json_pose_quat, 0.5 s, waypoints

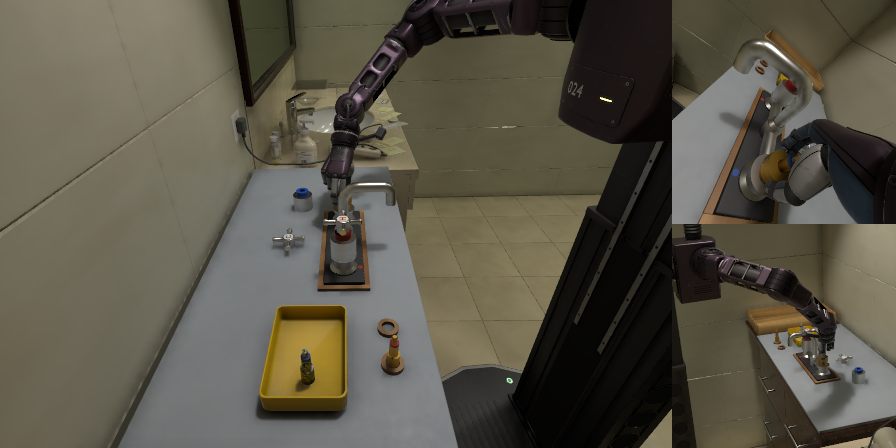R 439 -273 910, 0 0 -100, 41 91 0, 33, tips 12 16 104, 20 62 106, 6 62 105, -8 36 47, -18 35 43. Base. Camera 504 477 1321, -5 -84 -54, -100 8 -3
{"arm": {"position": [0.439, -0.273, 0.910], "rotation": [0.000, 0.211, 0.978, 0.001], "gripper": 0.033, "thumb": [0.012, 0.016, 0.104], "index": [0.020, 0.062, 0.106], "middle": [0.006, 0.062, 0.105], "ring": [-0.008, 0.036, 0.047], "little": [-0.018, 0.035, 0.043]}, "base": [0.000, 0.000, 0.000]}

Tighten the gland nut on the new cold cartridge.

{"arm": {"position": [0.439, -0.274, 0.910], "rotation": [-0.001, 0.138, 0.990, 0.001], "gripper": 0.043, "thumb": [0.012, 0.010, 0.105], "index": [0.020, 0.068, 0.106], "middle": [0.005, 0.068, 0.105]}}
